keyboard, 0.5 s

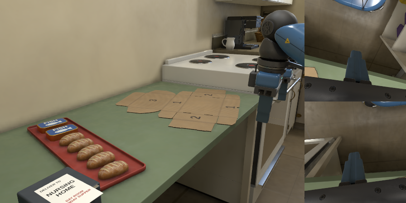R 529 316 1042, 0 100 0, -53 0 -85, 0. L 280 245 637, -3 100 7, -52 4 -85, 0. Base. Camera 1172, -1 30 95, 100 2 0

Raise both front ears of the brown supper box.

B 50 -82 3.3
